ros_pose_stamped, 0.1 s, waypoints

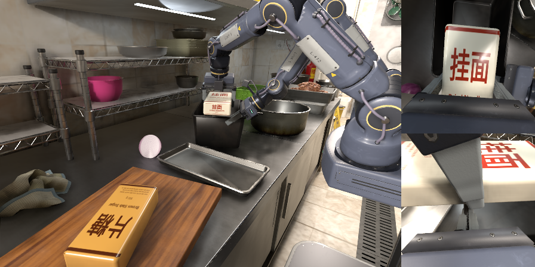R 539 105 125, 70 31 -64, 47 -88 8, 3. L 582 120 198, 11 -23 -97, -88 -47 1, 100. Camera 106 904 406, 55 -76 -35, -81 -59 2
right_pose: {position: {x: 0.5390, y: 0.1050, z: 0.1250}, orientation: {x: -0.875, y: -0.236, z: -0.418, w: 0.065}}
right_gripper: {position: 0.0029}
left_pose: {position: {x: 0.5816, y: 0.1201, z: 0.1979}, orientation: {x: 0.851, y: -0.509, z: 0.109, w: 0.070}}
left_gripper: {position: 0.0999}

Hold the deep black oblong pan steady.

right_pose: {position: {x: 0.5397, y: 0.1048, z: 0.1250}, orientation: {x: -0.875, y: -0.237, z: -0.417, w: 0.065}}
right_gripper: {position: 0.0000}
left_pose: {position: {x: 0.5913, y: 0.0968, z: 0.1974}, orientation: {x: 0.850, y: -0.510, z: 0.112, w: 0.069}}
left_gripper: {position: 0.0830}
